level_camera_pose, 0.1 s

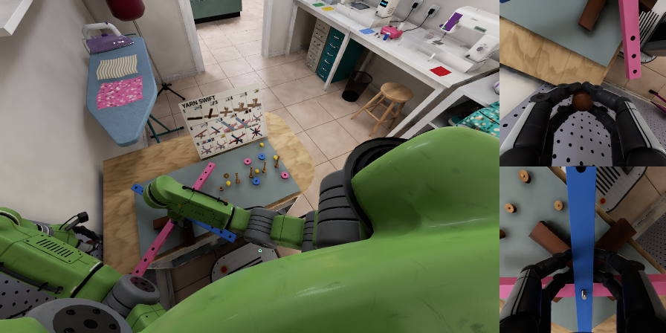R -251 697 181, -1 100 0, -42 0 -91, 23, tips 18 -19 146, 18 21 146, -18 21 145, -18 -19 146. L -509 589 57, 0 100 0, 74 0 -67, 0, tips 19 5 146, 18 -8 145, -18 -13 147, -18 12 146. Base. Camera 782, 0 86 51, 100 0 0
R437674295499600500458500409023t500500500i500500500m500500500r500500500 L373647264500600500574500433000t500500500i500500500m500500500r500500500 B500500500

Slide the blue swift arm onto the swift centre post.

R437674295499600500458500409008t500513495i500480492m500480492r500519492 Lt499496498i500505498m500509497r500491497
